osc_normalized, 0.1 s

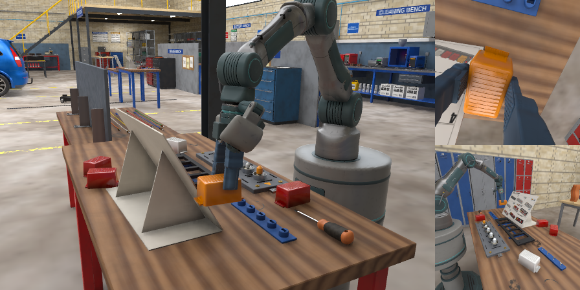R 656 244 1012, 12 5 -99, 16 98 7, 54. Base. Camera 1073 882 1301, -50 -83 -25, -86 51 1

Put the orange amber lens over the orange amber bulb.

[-0.128, -0.113, 0.002, 0.001, -0.003, 0.006, -0.07, 0.000, 0.000, 0.000]
